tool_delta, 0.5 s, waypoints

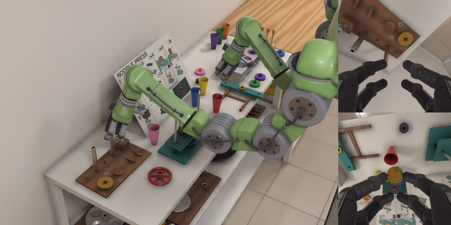R 236 996 1534, -27 94 21, -61 0 -79, 22, tips 18 -18 147, 18 20 147, -18 11 145, -18 -9 145. L -185 999 1147, -39 92 -1, 4 0 -100, 25, tips 18 20 146, 18 -20 146, -18 -20 147, -18 20 146. Base. Camera 1216, 1 62 79, 100 -1 0

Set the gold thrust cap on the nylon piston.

R500498500500500500485t500505499i500494498m500500501r500500500 L501499499500500500501t500501500i500500500m500500500r500500500 B520546459
